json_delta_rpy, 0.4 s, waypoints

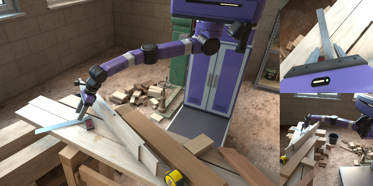R 1000 -481 49, 39 -31 -87, -62 -79 0, 58. Camera 1633 261 781, -73 -41 -54, -50 87 1

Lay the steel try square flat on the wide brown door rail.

{"arm": {"position": {"x": 0.3, "y": 0.2, "z": -32.9}}}
